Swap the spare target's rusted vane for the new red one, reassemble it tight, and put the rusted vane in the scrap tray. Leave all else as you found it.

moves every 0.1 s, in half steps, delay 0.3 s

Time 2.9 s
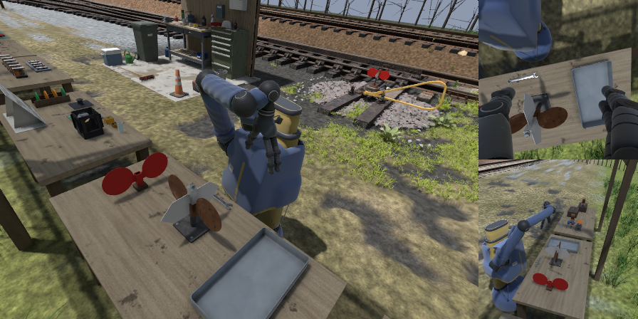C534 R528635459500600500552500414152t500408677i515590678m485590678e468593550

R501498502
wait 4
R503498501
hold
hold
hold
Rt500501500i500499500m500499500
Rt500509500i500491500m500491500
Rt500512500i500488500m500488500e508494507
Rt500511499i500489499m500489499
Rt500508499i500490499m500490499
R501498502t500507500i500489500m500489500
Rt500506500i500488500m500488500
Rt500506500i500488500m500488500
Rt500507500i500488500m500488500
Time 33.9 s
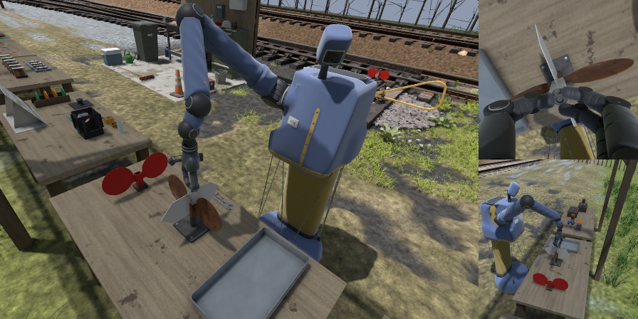C534 R460671451500600500455500589006t500484658i515514661m485511660e452527545

R503500501500398500500
R503500501500400500500i500493496m500496498
R503498501500426500500t500503499i500497498m500498499e504496496
R503496501500466500500t500499500i500501500m500501500e488510504
Rt500498500i500502500m500502500e479518508
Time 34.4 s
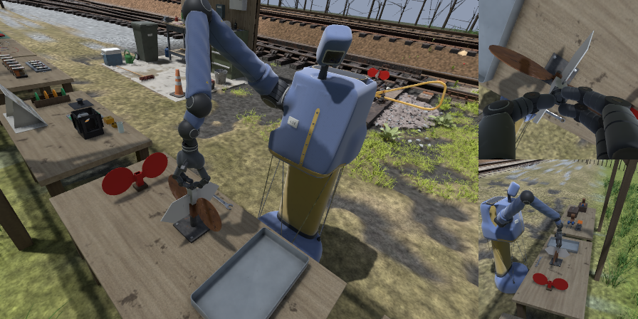C534 R460671451500600501401500516006t500484658i515514661m485511660e459520542

Rt500497500i500503500m500503500e477520507
R504496498498526501500t500496500i500504500m500505500e449550519
R504496498501566502500t500494500i500507500m500510500e432570525
R502498499500594500500t500496501m500509500
R503498496500600500500t500498500m500506500
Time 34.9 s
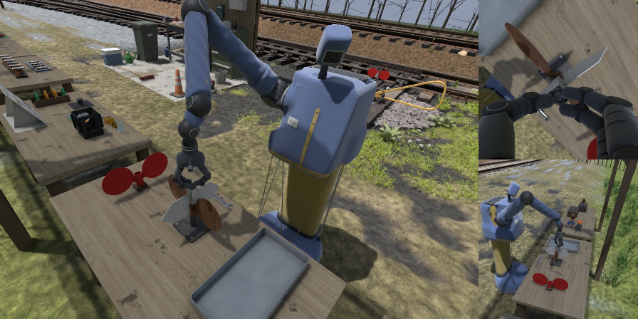C534 R460671451500600500400500493011t500481658i515516661m485513660e458521544

R504496496500602500500i500501499m500502500
R504496498500602500500e479528502
R500498500500602500500
R500498500500602500500
R500500500500602500500e480530501
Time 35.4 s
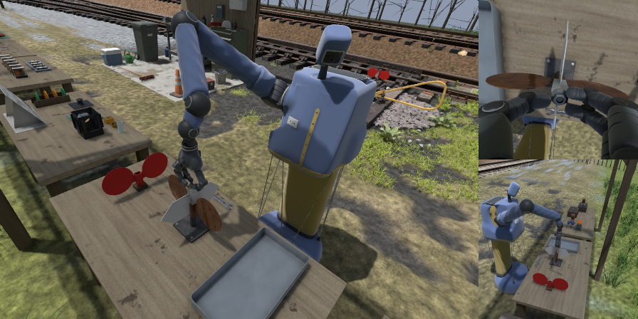C534 R460671451500600500429500571023t500477658i515522660m485522660e446534548

R499498498500602500500
R502496499500602500500
R501498502500600500500e484528504
R501496502500602500500
R501498502500602500500
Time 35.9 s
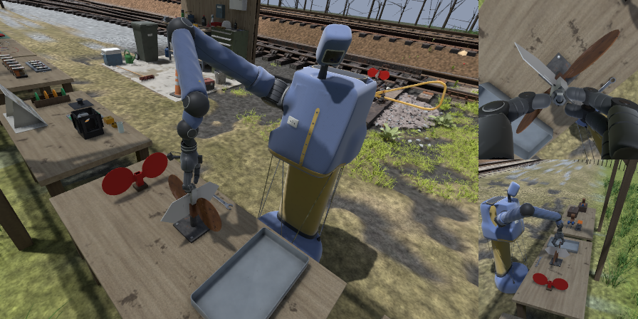C534 R459671451500600500515500599023t500477658i515522660m485522660e441540550

R503498501500600500500e485526501
R501498502500598500500
R503496501500598500500
R502498504500598500500e487524502
R504498503500598500500
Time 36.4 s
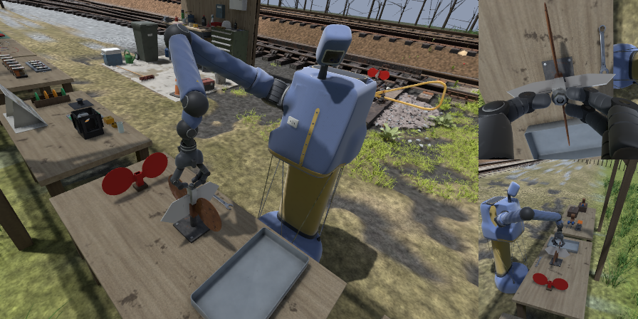C534 R458671451500600500588500547023t500477658i515522660m485522660e437547552

R504498503500596500500
R504498503500598500500e489524501
R504498503500596500500
R505496502500598500500e491522500
R505498502500598500500
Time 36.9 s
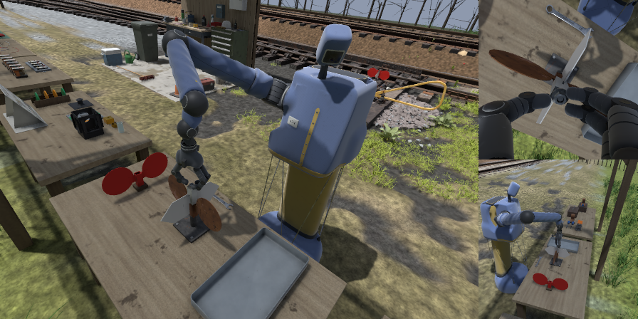C534 R458671452500600500592500461023t500477658i515522660m485522660e433553553

R505496502500598500500e491520500
R505498502500598500500
R506498499500598500500e491520500
R506498499500596500500
R506496499500596500500e492520502
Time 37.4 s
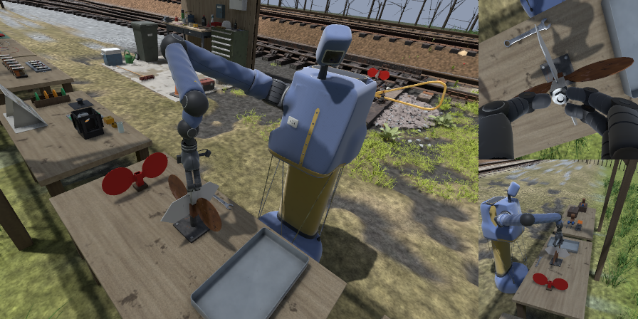C534 R459671452500600500526500403023t500477658i515522660m485522660e431557553

R504498500500586500500t500505500i500495500m500495500
R504500500500550500500e498502501
R504502500m500495500e503488501
Rt500503500i500495500m500495500e503490501
R503498501500500500500i500495500m500495500
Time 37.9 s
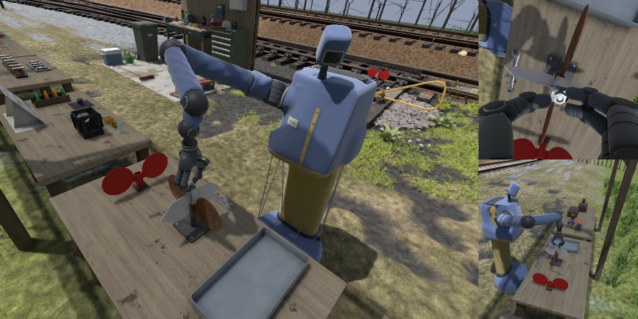C534 R459671452500600501447501415018t500479658i515520660m485520660e429562553

R502498499t500503500i500501500m500495500
Rt500503500m500495500
Rt500499500m500495500
Rm500495500
R503498501500488500500t500501500i500499500m500499499
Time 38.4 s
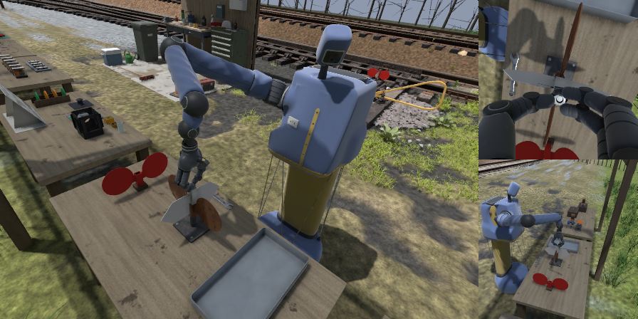C534 R459672452500600501445501416009t500483658i515515660m485513660e430560553

R503498501500452500500t500504499i500497499m500499498
R503496501500420500500t500506497i500496498m500497497e505488502
R502496499500404500500t500506497i500495498m500496498
R502496499501402502500e506484499
R502496499500402500500m500495498
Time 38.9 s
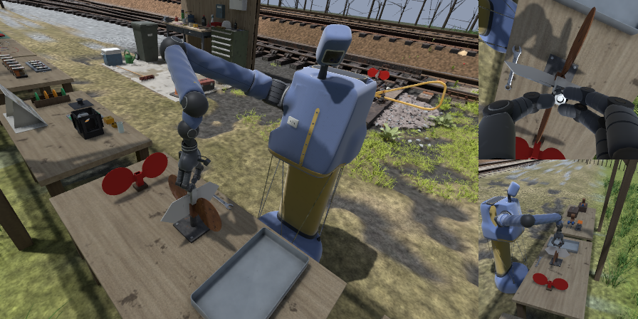C534 R459672452500600500466501406007t500484658i515516660m485511660e430560553

R502496499500404500500i500495498e507482501
R502496499500404500500
R502496499501402502500e510480497
R502496499501402502500
R502496499500400500500e510482497
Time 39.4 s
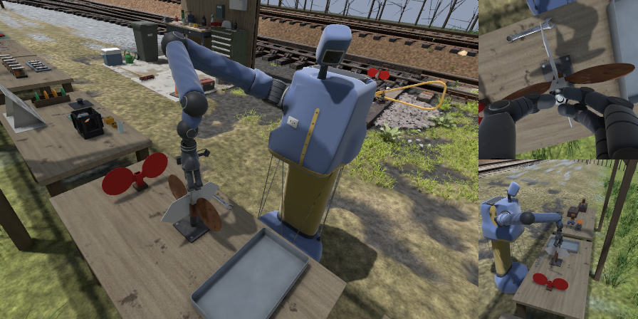C534 R459672452500600500551500414006t500484658i515516660m485510660e432555553

R503498501500402500500
R503498501500402500500
R504498500500402500500e511482495
R504498500500400500500
R504498500499398503500e514478493
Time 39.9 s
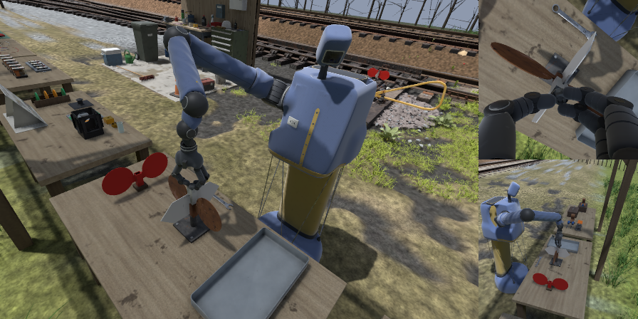C534 R458671451500600500599500487006t500485658i515516660m485510660e436549552

R503498501499398503500
R503498501500398500500e514478493
R503498501500398500500
R503498501500398500500
R503498501501400502500e516478492
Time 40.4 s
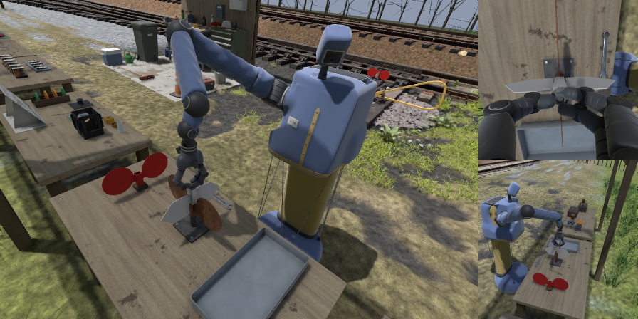C534 R459671450500600500570500571006t500484658i515516660m485510660e439543550

R503498501500398500500
R503498501500398500500e517476494
R503498501498400501500
R503498501498400501500
R501498502500398500500e521478492
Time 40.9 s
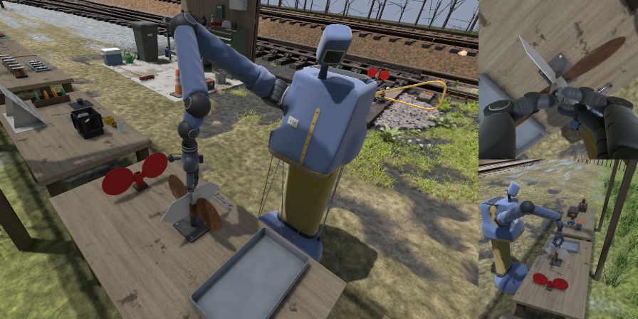C534 R460671451500600501484499599006t500484658i515516660m485510660e444536548

R501498502500398500500
R503498501500398500500
R501498502500398500500e523476488
R501498502500402500500t500505498m500497498
R502496499500436500500t500502499i500498499m500499499e508492494
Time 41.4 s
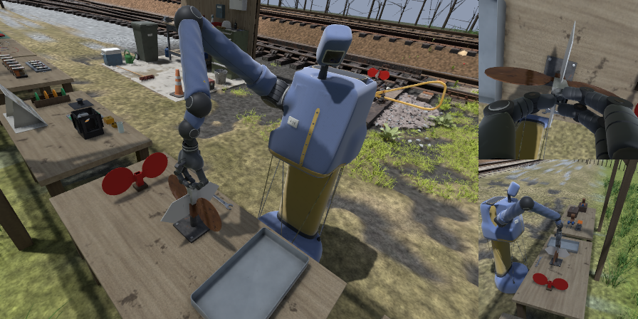C534 R460671451500600500412500547006t500484658i515516660m485510660e450529547

R502494499500474500500t500499500i500501500m500501500e490510503
Rt500498500i500502500m500502500e481520507
R502494499500504500500t500497500i500504500m500503500e475528508
R503496496500536500500t500496500i500505500m500505500e444566517
R503496496500574500500t500494500i500505500m500512500e429588519
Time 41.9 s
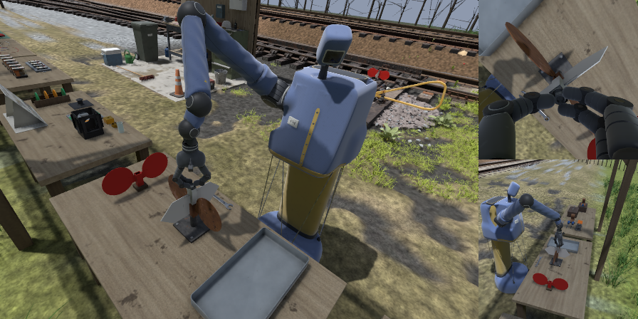C534 R460671452500600500400500491008t500483658i515516660m485510660e453525546

R501500497500596500500t500496500i500502500m500512500
R504498498500602500500i500501500m500508500
R505496497501602502500m500502500
R502496499501602502500m500498500
R499498498500602500500e485528501
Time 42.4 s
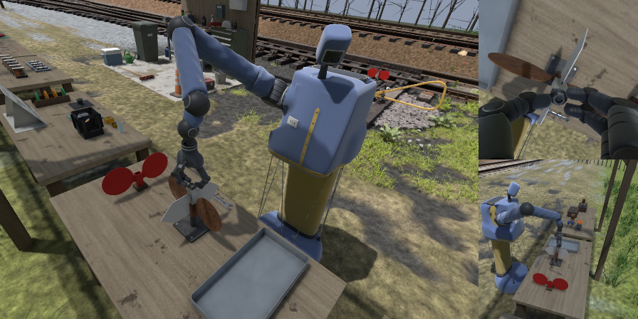C534 R459671451501600500410500543022t500477658i515521660m485522660e442539550

R500500500500602500500
R500498500500602500500
R502498499500600500500e486526503
R500498500500596500500
R502496499500592500500e496506500
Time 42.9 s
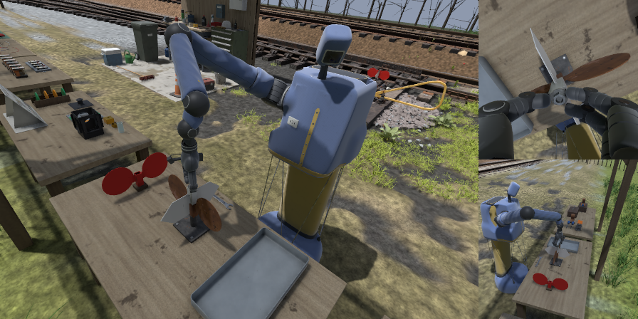C534 R459671451500600500482500598022t500477658i515521660m485522660e438546551

R501498502500592500500
R502496504501598502500e492514502
R502498504500602500500
R503498501500600500500e488522504
R501498502500598500500
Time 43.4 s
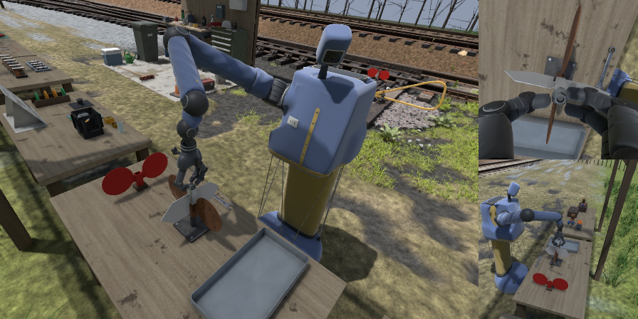C534 R459671451500600500564500577022t500477658i515521660m485522660e435549551

R503496501500598500500
R504498503500598500500e488524504
R502498504500596500500
R504496503500596500500e492520502
R505498502500598500500
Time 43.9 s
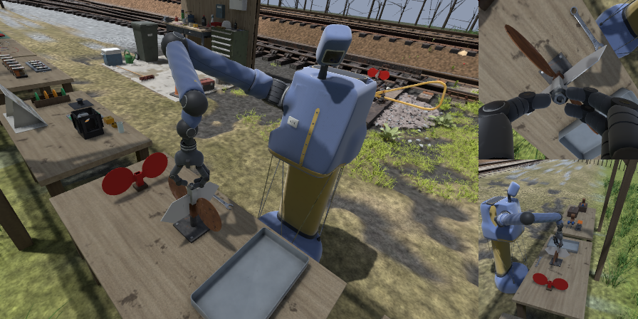C534 R458671451500600500600500497022t500477658i515521660m485522660e432555552

R505498502500598500500e491520500
R505498502500598500500
R505496502500598500500
R505498502500596500500e492520502
R504498500500598500500
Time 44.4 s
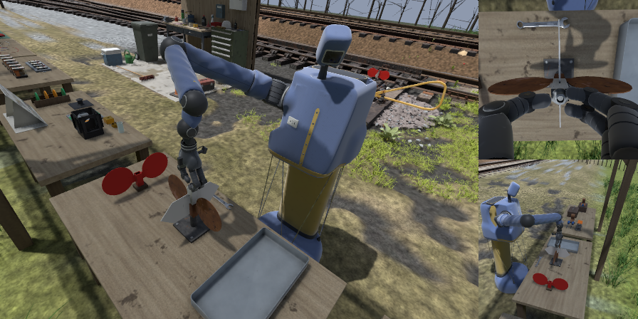C534 R459671452500600500560500420022t500477658i515521660m485522660e430560553

R506496499500596500500e505490497
R504498500500592500500e508482498
R506496499500586500500t500503500i500497500m500497500
R505500502500558500500t500505500i500495500m500495500e500500500
R503504501500524500500m500495500
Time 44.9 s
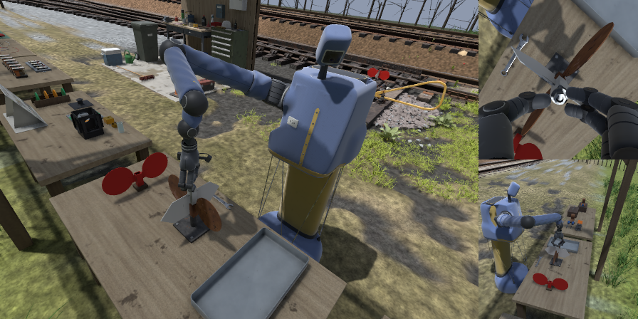C534 R459671452500600500476500403022t500477658i515521660m485521660e429562553

Rt500504500i500495500m500495500e503492501
Rt500503500i500495500m500495500
Rt500503500i500501500m500495500
Rt500503500i500501500m500495500
Rt500498500m500495500
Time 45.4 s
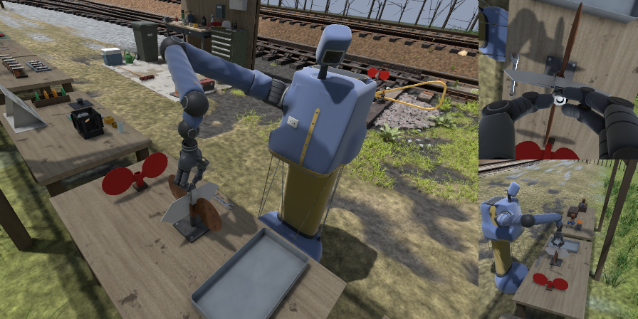C534 R460671452500600500445501417011t500482658i515516660m485516660e430559553

Rm500494500
R502498499500496500500t500500499m500499499
R503498501500464500500t500504499i500498499m500498498
R503498501500426500500t500506498i500496498m500497497e504490500
R503496501501406502500t500506498i500495498m500496498
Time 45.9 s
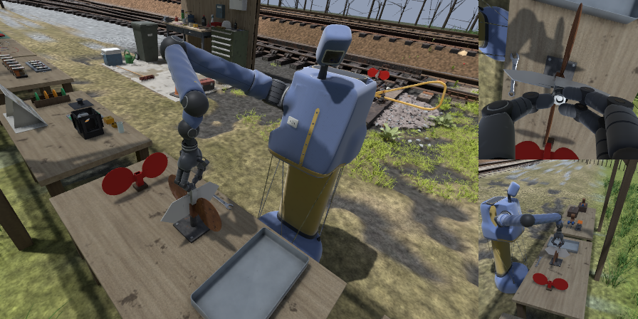C534 R459671452500600500445500416010t500482659i515516660m485511661e431559553

R502496499501402502500t500506497m500496498e506484499
R502496499500402500500i500495498
R502496499500402500500m500495497e507484501
R502496499500402500500
R502496499500402500500e510482497
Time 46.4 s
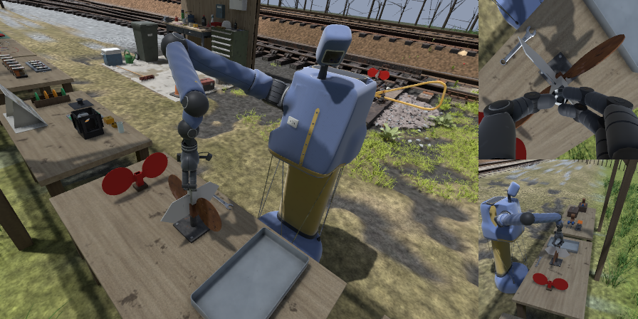C534 R459671452500600500513500401006t500484658i515516660m485511660e432556553

R502496499500402500500
R502496499501402502500e511480495
R502496499501402502500
R502498499501402502500e511482495
R502498499500402500500
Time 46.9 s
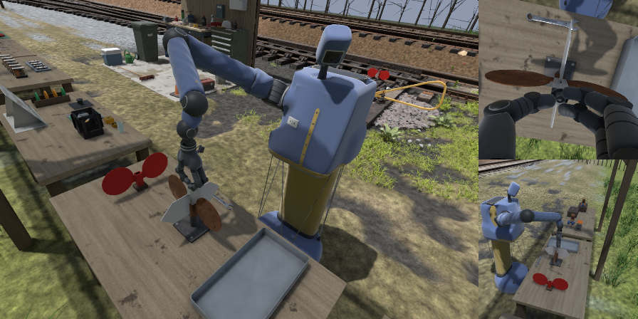C534 R458671451501600500585500448006t500484658i515516660m485511660e434551552

R503496501500400500500e512480496
R503498501500398500500
R503498501498400501500e513478496
R503496501498398501500
R503498501500398500500
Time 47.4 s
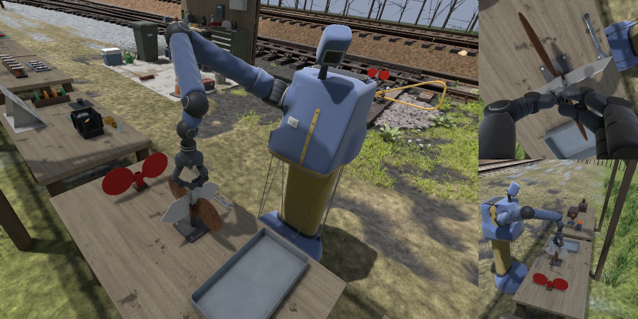C534 R459671451500600501593499535006t500484658i515516660m485511660e438545551

R503498501501398502500e516478492
R503496501501398502500
R503496501500398500500e519476493
R503498501500400500500
R503498501500398500500
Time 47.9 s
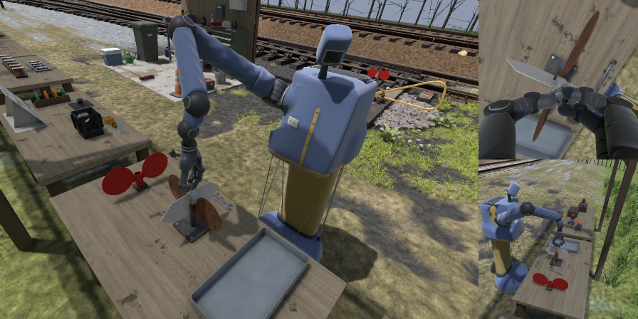C534 R459671450500600501527500596006t500484658i515515660m485510660e442538549

R503496501500398500500e519476493
R503498501500398500500
R501498502500398500500e520476495
R501496502500400500500
R501498502500400500500e521476492
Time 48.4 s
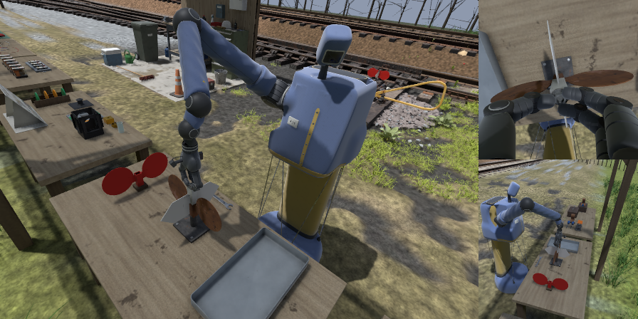C534 R460671451500600501439499579006t500484658i515515660m485510660e448531547

R503498501500398500500m500496498
R503496501500424500500t500503499i500498499m500498499
R502494499500464500500t500499500i500500501m500501500e495506503
R502494499500490500500t500498500i500502500m500502500e483518506
R502494499t500497500i500503500m500503500e479522508
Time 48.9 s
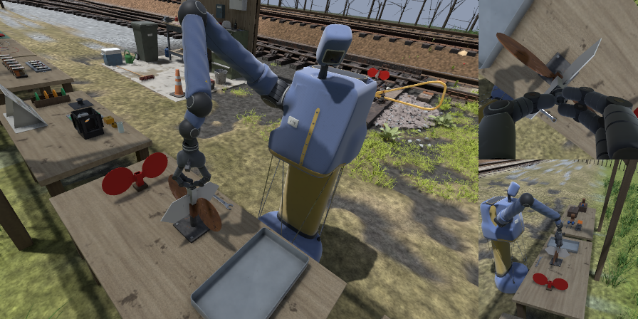C534 R460671452500600500400500500006t500484658i515515660m485510660e455524545

R504496498500526500500t500496500i500505500m500504500e453552514
R503496496500564500500t500494500i500506500m500510500e428588522
R501498497500590500500t500496500i500503500m500511500
R502500499500600500500m500507500
R505496497500602500500m500502500
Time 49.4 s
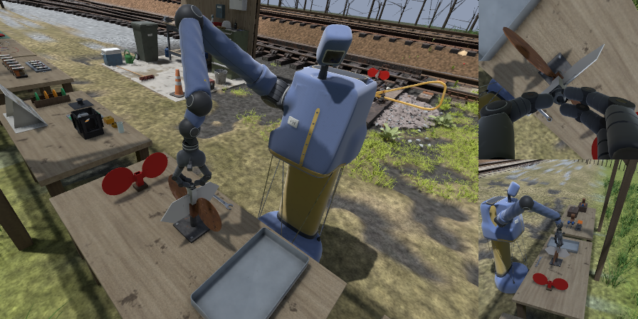C534 R460670451500600500400500504014t500480658i515519660m485514660e450528547

R504496498500602500500
R500498500500602500500e481528503
R499498498500602500500
R499498498500600500500
R502498499500600500500e485528501
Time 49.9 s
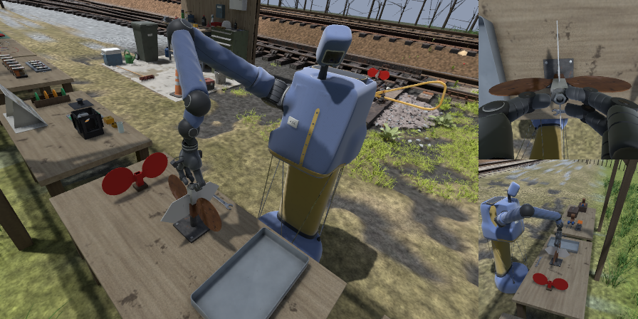C534 R460670451500600500442500582022t500477658i515521660m485522660e440542550

R502498499500598500500
R501498502500594500500e487522502
R501498502500592500500e495508503
R501496502500596500500
R503496501500598500500e492516502
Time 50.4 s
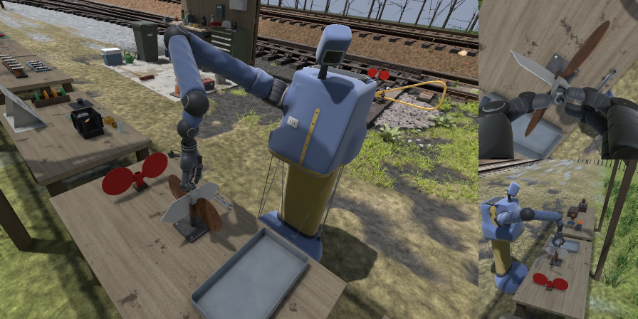C534 R459670451500600500530500596022t500477658i515521660m485522660e436548551

R501498502500598500500
R502498504500598500500
R502498504500598500500e487524502
R504498503500598500500
R505498502500598500500e491520500
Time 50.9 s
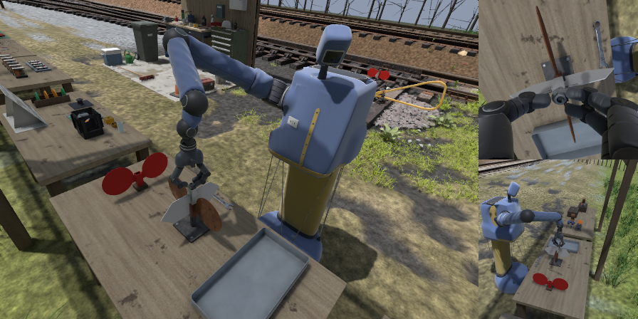C534 R458670451500600500593500538022t500477658i515521660m485522660e434551552

R504498503500598500500
R504496503500598500500
R504498503500598500500e491522500
R505498502500596500500
R504496500500596500500e493518499
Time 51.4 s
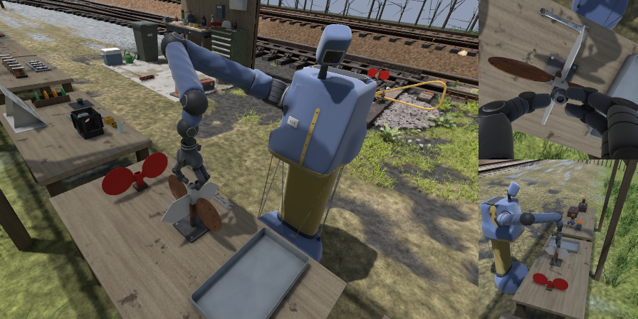C534 R458670452500600500587500451022t500477658i515521660m485522660e432556553

R505496502500596500500
R505498502500598500500e493520499
R507500501500598500500
R506496499500594500500e497506499
R504496500500592500500t500501500i500499500e506482499
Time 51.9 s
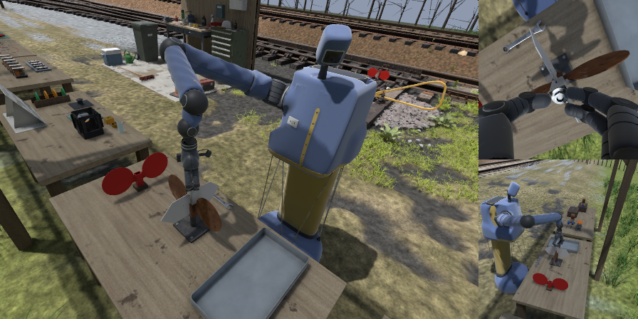C534 R459670452500600500516500401022t500477658i515521660m485522660e430561553

R504498500500566500500t500505500i500495500m500495500e509478500
R505500497500532500500t500505500e506484499
Rt500504500i500495500m500495500
R502498499t500503500i500495499m500495500
Rt500503500i500495499m500495500
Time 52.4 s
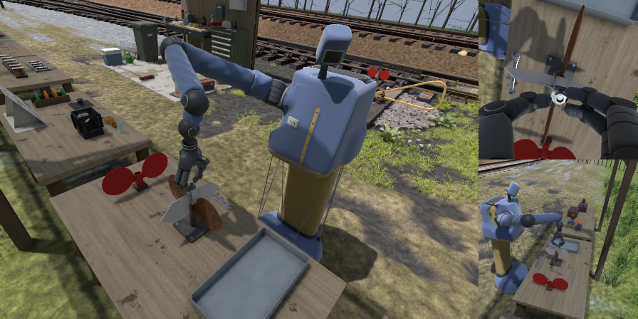C534 R460671452500600501446501416018t500479658i515519660m485520660e430559553

R503498501t500503500i500495500m500495500
Rt500498500i500501500m500495500
Ri500501500m500495500
Rm500495500
R503498501500474500500t500501499i500499499m500499499e502496504
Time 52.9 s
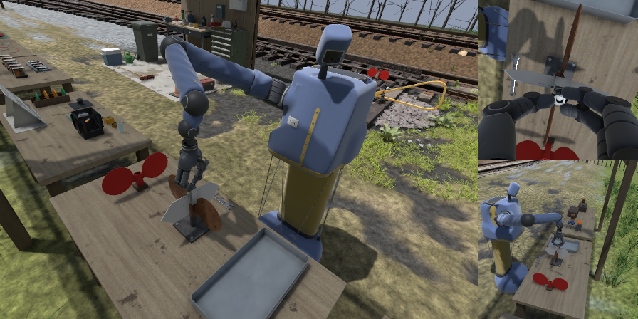C534 R460671452500600501445501416008t500483659i515514661m485513660e431558552

R503498501500436500500t500504499i500497499m500498498
R503496501500412500500t500506498i500495498m500497498e505486502
R501496502500404500500t500507497i500493497m500496497
R501496502500402500500m500496498e507484501
R500498500500402500500i500492497
R502498499501402502500t500505498e508482498
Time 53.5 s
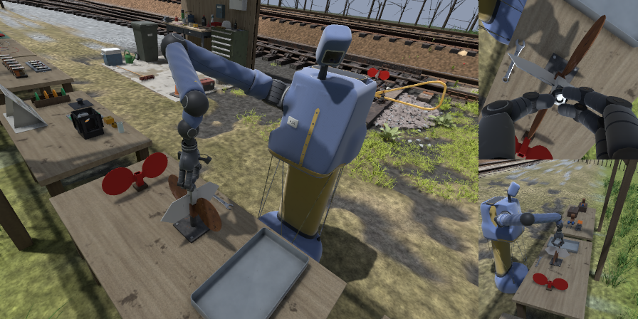C534 R459671452500600501480501402007t500483658i515515660m485510660e432556553

R502496499499402503500
R502498499500402500500e510482497
R500498500500402500500
R502498499501404502500e511482495
R502498499501404502500
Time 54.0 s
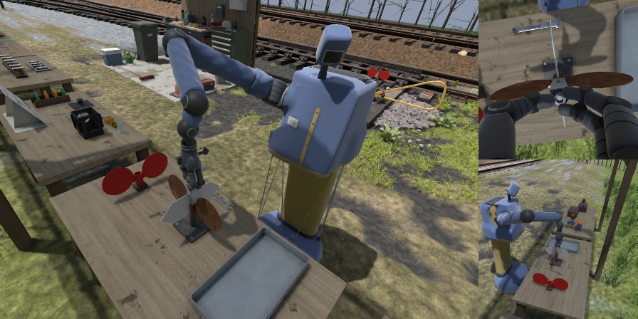C534 R459671452500600500564500423006t500484658i515515661m485510660e434551552

R502498499500402500500e511480495
R502498499500400500500
R502498499498398501500e513478496
R502498499498398501500
R503498501498398501500
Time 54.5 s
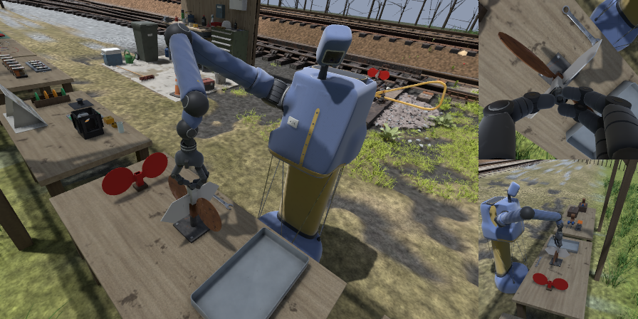C534 R459671451501600501600499503006t500484658i515515661m485510660e438545551

R503498501501400502500e516480492
R502498499501400502500
R502498499500398500500e518476491
R503498501500398500500
R503498501498398501500
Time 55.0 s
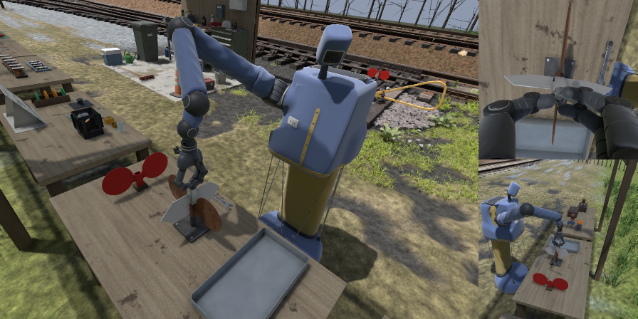C534 R459671451500600500557500582006t500484658i515515661m485510660e442539549

R503498501500398500500i500492495e519478493
R503498501500398500500
R503498501500400500500e522476491
R503498501500398500500
R503498501500396500500
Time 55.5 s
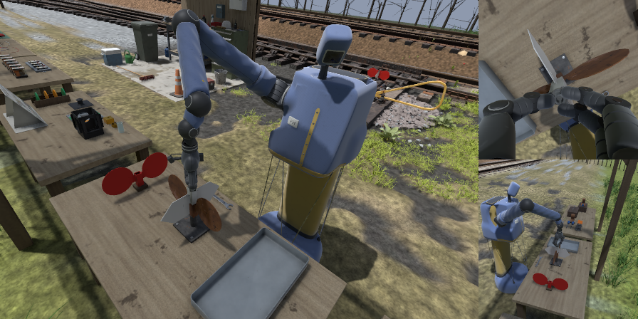C534 R460670451500600501468499595006t500484658i515514661m485510660e447532547

R503498501500398500500e522476489
R503498501500398500500
R503498501500414500500t500503498i500495497m500498499
R504496500500452500500t500501500i500499500m500499500e502500499
Rt500499500i500501500m500501500e487514504
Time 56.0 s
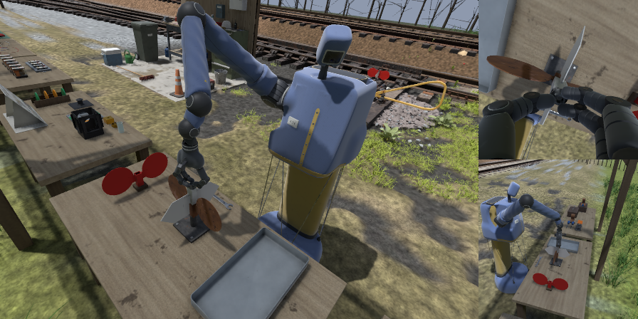C534 R460670451500600500405500531006t500483658i515514661m485510660e454524545

R502494499500498500500t500497500i500502500m500503500e480520505
R504494498500516500500t500496500i500504500m500504500e468532511
R503496496500554500500t500494500i500506500m500509500
R503498496500586500500m500511499
R503498496500600500500t500498500i500503499m500510499
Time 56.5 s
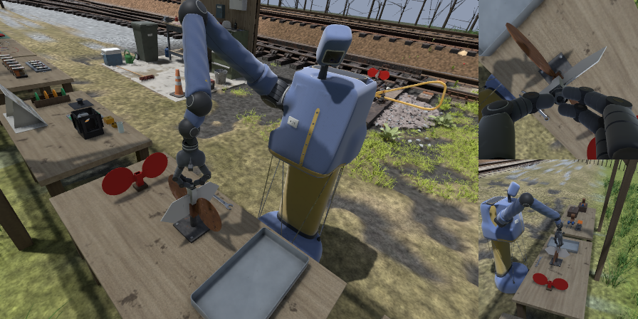C534 R460670452500600500400500491009t500482658i515516661m485511660e455524546

R504498498500602500500m500504500
R502498499500602500500
R500498500500602500500m500499501e479528503
R502496499500600500500
R502496499500602500500
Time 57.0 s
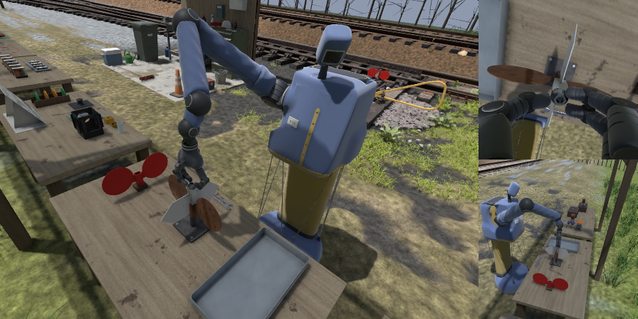C534 R460670451500600500419500559023t500477658i515521660m485523659e447532548

R500498500500602500500e481530503
R498498501500602500500
R500498500500602500500
R501498502500602500500e483528502
R501498502501602502500
